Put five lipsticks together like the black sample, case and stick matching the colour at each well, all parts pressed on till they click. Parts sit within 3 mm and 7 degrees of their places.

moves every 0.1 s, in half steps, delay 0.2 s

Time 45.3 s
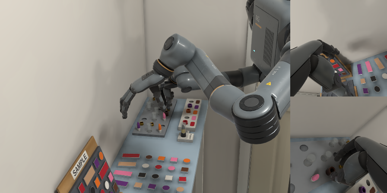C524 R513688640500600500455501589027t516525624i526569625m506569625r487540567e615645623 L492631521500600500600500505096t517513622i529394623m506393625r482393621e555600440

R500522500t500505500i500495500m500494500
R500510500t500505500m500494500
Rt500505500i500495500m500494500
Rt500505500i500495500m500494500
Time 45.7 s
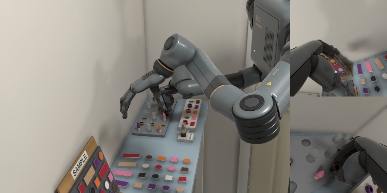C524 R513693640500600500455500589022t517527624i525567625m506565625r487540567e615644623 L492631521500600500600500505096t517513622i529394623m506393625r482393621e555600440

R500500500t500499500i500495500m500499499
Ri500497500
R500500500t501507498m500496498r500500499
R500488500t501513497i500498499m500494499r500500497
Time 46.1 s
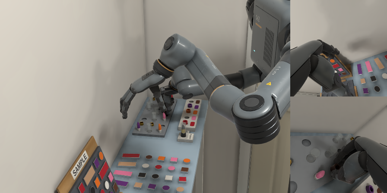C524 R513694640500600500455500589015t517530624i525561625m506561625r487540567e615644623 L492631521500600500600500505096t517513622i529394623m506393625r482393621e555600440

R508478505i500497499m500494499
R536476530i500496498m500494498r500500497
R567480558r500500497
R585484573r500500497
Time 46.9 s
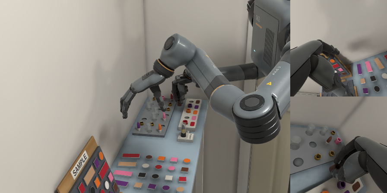C524 R532688657499600500455500590013t517532624i525561624m506560625r487540560e631637627 L492631521500600500600500505096t517513622i529394623m506393625r482393621e555600440

R544500539r500501498
R523500519
R509500507t500509497i500496499m500494497r500501499
hold
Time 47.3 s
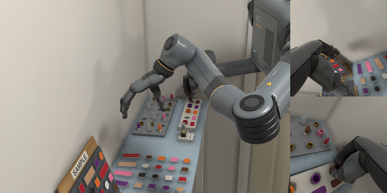C524 R544687668500600500455500590012t517532624i525561624m506560625r487541558e643629628 L492631521500600500600500505096t517513622i529394623m506393625r482393621e555600440

Rr500501499
hold
R500508500
R501518502
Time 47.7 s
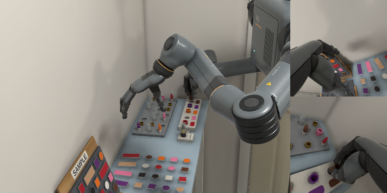C524 R544687668500600500455500590013t517531623i525561624m506560625r486542556e644629628 L492631521500600500600500505096t517513622i529394623m506393625r482393621e555600440

R501518502
R500514500
R499510498
R500510500
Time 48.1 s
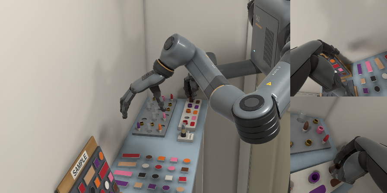C524 R544690668500600500455500590013t517531623i525561624m506560625r486542556e643629627 L492631521500600500600500505096t517513622i529394623m506393625r482393621e555600440

R500506500
hold
hold
R500504500t500507498i500497499m500496498
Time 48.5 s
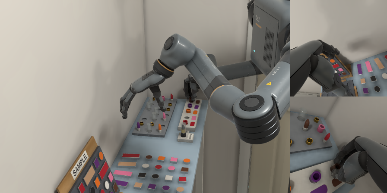C524 R544692668500600500456500590013t517531623i525561624m506560625r486542556e643630627 L492631521500600500600500505096t517513622i529394623m506393625r482393621e555600440

R500510500t500502500i500499500m500499500
R500510500t500499500i500501500m500501500
Rt500499500m500501500
R500502500t500499500i500502500m500502500
Rt500498500i500503500m500502500
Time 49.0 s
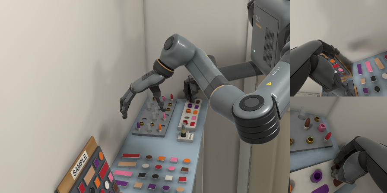C524 R544693668500600500455500590014t517530624i525562625m506561625r486542556e642630627 L492631521500600500600500505096t517513622i529394623m506393625r482393621e555600440

Rt500495500i501506500m500507500r500499502
R502496499r500499505
R502480499t500498500r500500506
R497464502r500499506e502490515
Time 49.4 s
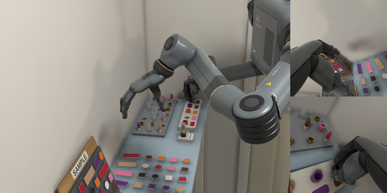C524 R544694668500600500455500590021t517527624i525566624m506565625r487542557e642630626 L492631521500600500600500505096t517513622i529394623m506393625r482393621e555600440

R475460508r500499505
R452466517r500499504
R425476526m500500499
R405484533
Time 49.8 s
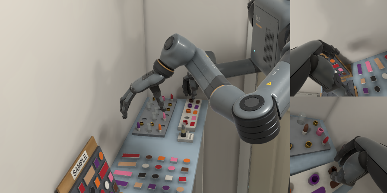C524 R542688669500600500455500590027t517525624i525569624m506569625r487541564e642630629 L492631521499600500600501505096t517513622i529394623m506393625r482393621e555600440

R398492535e401524545
R402498535
R421502528
R446504518
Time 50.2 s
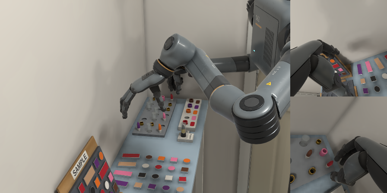C524 R523684675500600500456500590027t517525624i525569624m506569624r487540566e624635637 L492631521500600500600500505096t517513622i529394623m506393625r482393621e555600440

R475502508
R494500501
hold
hold
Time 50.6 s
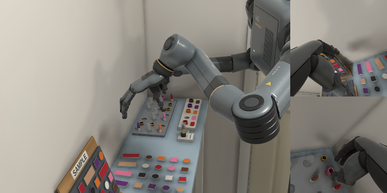C524 R510685679500600500456500590027t517525624i525569624m506569624r487540566e611637640 L492631521500600500600500505096t517513622i529394623m506393625r482393621e555600440

hold
hold
R500518500499498498500
R500536500
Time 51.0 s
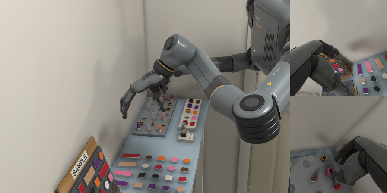C524 R510685679500600500456500590027t517525624i525569624m506569624r487540566e611637640 L492631521500600500600500505096t517513622i529394623m506393625r482393621e555600440

R500540500
R500532500t500503500i500498500m500498500
R500520500t500505500i500496500m500496500
R500510500t500505500i500496500m500496500
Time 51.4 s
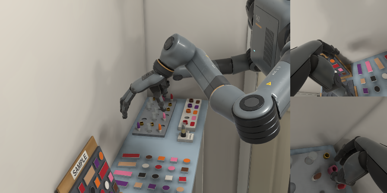C524 R510691679501600500455501589027t517525624i525569624m506569624r487540566e610638639 L492631521500600500600500505096t517513622i529394623m506393625r482393621e555600440

Rt500505500i500496500m500496500
Rt500504500i500496500m500496500
Rt500504500i500496500m500496500
Rt500499500i500495500m500501500
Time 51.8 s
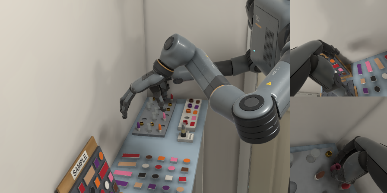C524 R510694679500600500455501589017t517531624i525564624m506565624r487540566e610638638 L492631521500600500600500505096t517513622i529394623m506393625r482393621e555600440

Rt501505498i500499499m500499499
R502490499t501511497i500497499m500496499r500500497
R502480496i500498499m500496499
R510476478i500496499r500500497e516496500
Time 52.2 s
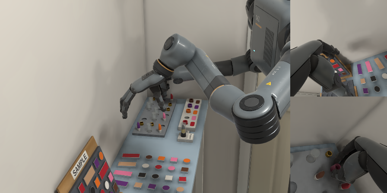C524 R510693679500600500455501589016t517530624i525561625m506563624r487540566e610638638 L492631521500600500600500505096t517513622i529394623m506393625r482393621e555600440

R520476456i500495498m500495498r500500497e528498493
R532480432r500500497e539502479
R538484415r500500497e544504469
R542488406t501511497i500494499m500495498r500500497e546504464
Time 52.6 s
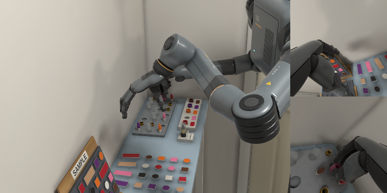C524 R513689674500600500455500589013t517533623i525563625m506563625r487541563e614638638 L492631521500600500600500505096t517513622i529394623m506393625r482393621e555600440

R542494406t501512496m500494497e545502462
R543498407r500501498e542500461
R541502408m500494498r500501498e540498462
R540504407i499493498e538498462
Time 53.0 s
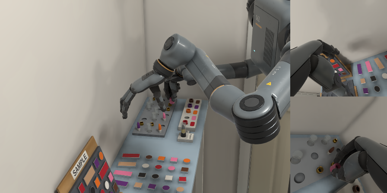C524 R522686655500600500455500589013t517533623i525562625m506563624r487541559e624639631 L492631521500600500600500505096t517513622i529394623m506393625r482393621e555600440

R539504409e534496464
R533504427r500501499e528496472
R523502449e517496481
R511502475
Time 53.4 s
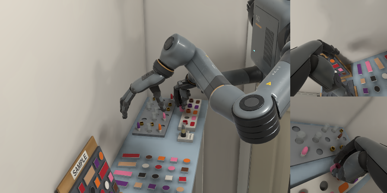C524 R531687635500600500455500589013t517534623i525562625m506563624r487542557e633638623 L492631521500600500600500505096t517513622i529394623m506393625r482393621e555600440

hold
hold
hold
R502508499
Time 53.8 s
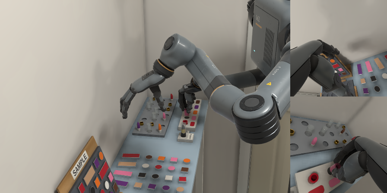C524 R535687628500600500455500589013t517533623i525562625m506563624r486542556e635637620 L492631521500600500600500505096t517513622i529394623m506393625r482393621e555600440

R502518499
R502518499
R500512500
R500512500
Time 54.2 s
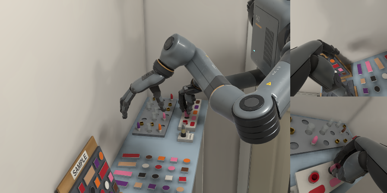C524 R535689629501600500455500589013t517533623i525562625m506563624r486542556e635637620 L492631521500600500600500505096t517513622i529394623m506393625r482393621e555600440

R500510500
hold
hold
R500500500
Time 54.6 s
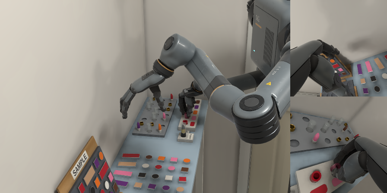C524 R535692629500600500455500589013t517533623i525562625m506563624r486542556e635637620 L492631521500600500600500505096t517513622i529394623m506393625r482393621e555600440

hold
R500502500t500509497i500495498m500495498
R500506500t500503499i500498499m500498499
R500510500t500499500i500501500m500501500
R500508500i500502500m500502500
R500504500t500499500i500502500m500502500
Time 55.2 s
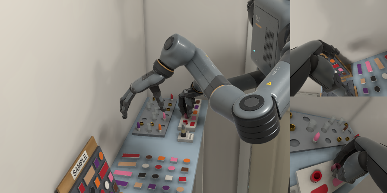C524 R535693629500600500455500589013t516533623i525562624m506563624r486542556e635637620 L492631521500600500600500505096t517513622i529394623m506393625r482393621e555600440

Rt500498500i500503500m500502500
Rt500494500i500505500m500505500r500499502
Rm500504500r500499505
R500498500m500502500r500499505
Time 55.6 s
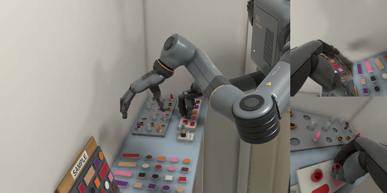C524 R535694629500600500455500589018t516531623i525565625m506565624r486542556e635638620 L492631521500600500600500505096t517513622i529394623m506393625r482393621e555600440

R500482500r500499506
R497464499r500499505
R478462499r500499504
R453470500t500503500i500497500m500497500r500500503e453522507
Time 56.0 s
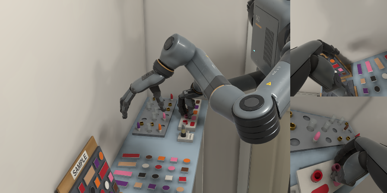C524 R535693628500600500455500589027t516526623i526569625m506569625r487541561e635638620 L492631521500600500600500505096t517513622i529394623m506393625r482393621e555600440

R425480498t501502500i500499500m500499500e423534508
R406486498t501506499i500497499m500497499r500500499e403536504
R408492498t500499500i500499500m500499500r500499500
R427496499t500503500i500498500m500498500r500500499
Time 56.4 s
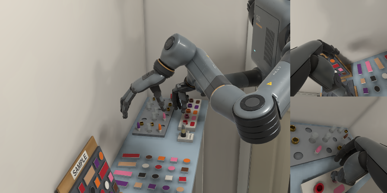C524 R526686628500600500455500589023t517527623i525567625m506567624r487540567e626642620 L492631521499600500600501505096t517513622i529394623m506393625r482393621e555600440

R460498498501500502500t500499501i500500501r500500501
Rt500502500i500499500
Rt500499500
hold
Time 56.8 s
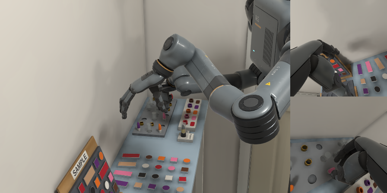C524 R510685627501600500455501589020t517529623i525566624m506566624r487540566e610646619 L492631521500600500600500505096t517513622i529394623m506393625r482393621e555600440

hold
hold
R500520500
R500536500t500504499i500499500m500499500r500500499
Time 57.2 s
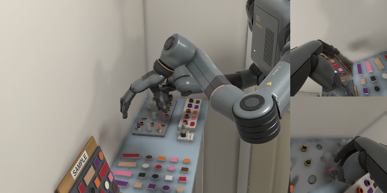C524 R510685627500600500455500589020t517529623i525565624m506565624r487540567e610646619 L492631521499600500600501505096t517513622i529394623m506393625r482393621e555600440

R502530499t500502500r500501500
R500514500t500504500i500496500m500496500
Ri500496500m500496500
Rt500503500i500496500m500496500
